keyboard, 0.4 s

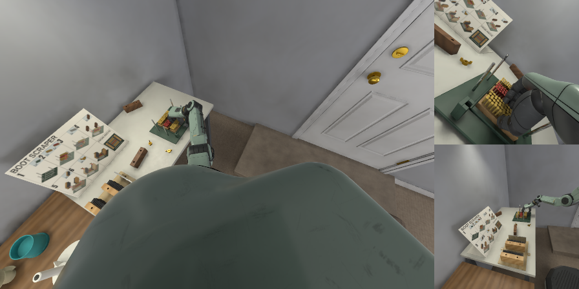R -287 833 613, -18 98 11, -92 -20 33, 29, tips 20 32 148, 27 81 149, 5 79 150, -16 77 145. Base. Camera 890, 0 89 46, 100 0 0

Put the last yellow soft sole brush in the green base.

> d3 r2 s1 x13 thumb 0 -29 11 index 0 17 5 middle 0 9 4 ring 0 4 1
